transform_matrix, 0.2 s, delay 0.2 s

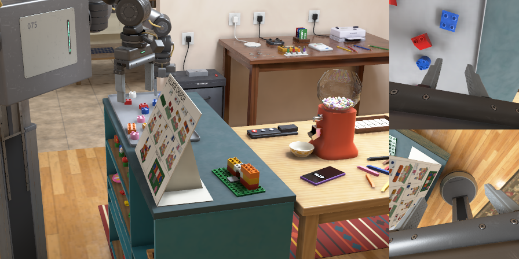R 455 -38 363, 0 0 -100, 0 -100 0, 110. L 22 741 82, 0 0 -100, 84 54 0, 44. Base. Camera 1295 -1184 803, -47 81 -36, 86 51 2
right matrix: 1.000 0.000 0.000 0.455 0.000 -1.000 0.000 -0.038 0.000 0.000 -1.000 0.363; gripper: 0.110
left matrix: -0.543 0.839 0.003 0.022 0.839 0.543 -0.001 0.741 -0.003 0.002 -1.000 0.082; gripper: 0.044
base: 0.000 0.000 0.000

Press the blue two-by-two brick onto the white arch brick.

right matrix: 1.000 0.000 0.000 0.456 0.000 -1.000 0.000 -0.038 0.000 0.000 -1.000 0.363
left matrix: -0.516 0.856 0.001 -0.031 0.856 0.516 0.004 0.780 0.003 0.003 -1.000 0.068
